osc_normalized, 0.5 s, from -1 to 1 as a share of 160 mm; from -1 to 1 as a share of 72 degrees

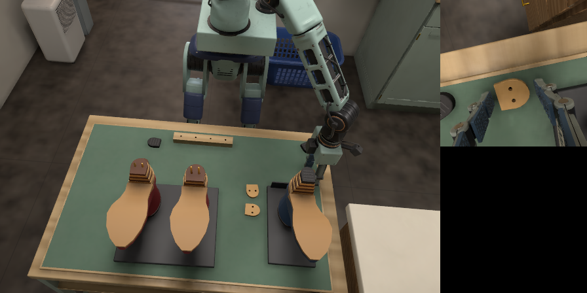R 487 300 34, 0 0 -100, 100 5 0, 64. Base. Camera 1050 5 932, -58 0 -82, -7 100 5

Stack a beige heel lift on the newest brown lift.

[0.000, 0.000, 0.000, 0.000, 0.000, 0.000, 0.49, 0.000, 0.000, 0.000]
